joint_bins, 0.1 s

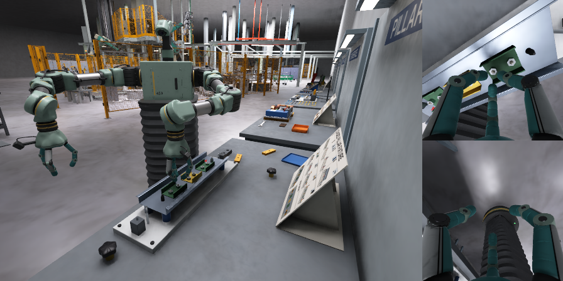R joints 88 50 -101 84 -117 92 -10, 542 -352 135, 0 1 -100, -96 -29 0, 69, tips 0 -42 147, 37 21 147, -37 21 146. L joints 77 20 -85 73 -135 105 -10, 579 108 115, -1 0 -100, 87 -50 -1, 21, tips 0 18 146, 16 -9 146, -16 -9 147. Torso joints 448. Base. Camera 1256 218 492, -94 2 -33, 2 100 1

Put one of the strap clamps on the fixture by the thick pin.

128 128 128 128 128 128 128 124 128 128 128 128 128 128 128 128 128 129 130 129 131 128 128 129 44 128 130 128 129 127 128 126 127 127 128 128 128 128
